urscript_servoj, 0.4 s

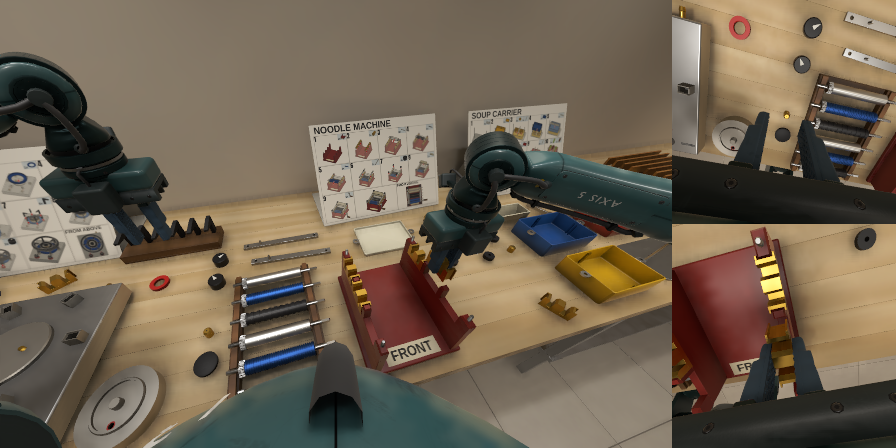R joints 86 54 -80 122 -88 97 53, 378 -200 145, -1 1 -100, 25 -97 -1, 19. L joints 134 67 -121 117 -71 92 -119, 379 309 225, 0 1 -100, 26 -96 -1, 32. Torso joints 432. Base. Head 0 42. Camera 113 0 487, 74 0 -67, 0 -100 0
servoj([1.4947, 0.9440, -1.3892, 2.1277, -1.5371, 1.6923, 0.9261]) # right
rq_move(212) # right
servoj([2.3455, 1.1693, -2.1144, 2.0383, -1.2469, 1.6130, -2.0807]) # left
rq_move(182) # left
set_torso([0.432])
set_base([0.000, 0.000, 0.0000])
set_head([-0.0006, 0.7330])

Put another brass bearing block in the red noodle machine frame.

servoj([1.4881, 0.9470, -1.3924, 2.1280, -1.5448, 1.6865, 0.9234]) # right
rq_move(255) # right
